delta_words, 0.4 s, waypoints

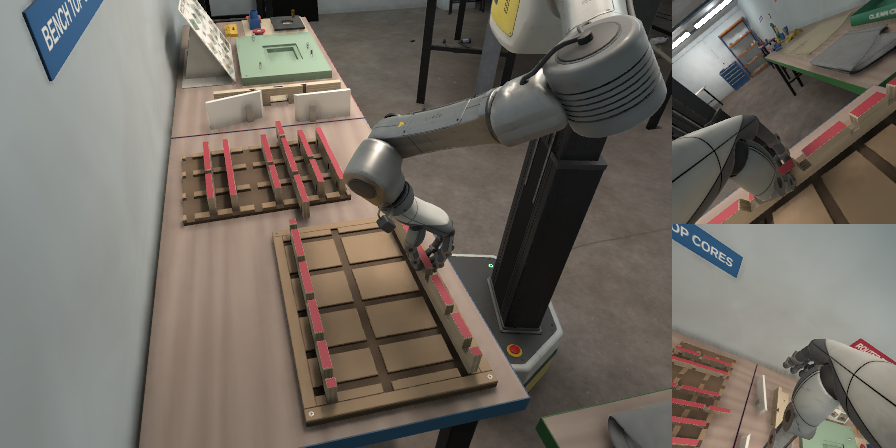R -92 170 1262, 0 100 0, -100 0 6, 104, tips 9 -10 133, 25 112 135, 7 113 135, -11 113 131. L 166 617 642, 1 100 -2, -99 0 -16, 10, tips 16 -37 134, 25 -63 135, 7 -63 135, -12 -61 131. Base. Camera 1526, 0 63 78, 100 1 0

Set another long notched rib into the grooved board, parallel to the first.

R right 0 tipaway 0 L left 2 away 1 close 10t499479492i499512496m499506497r500505498 B500500500
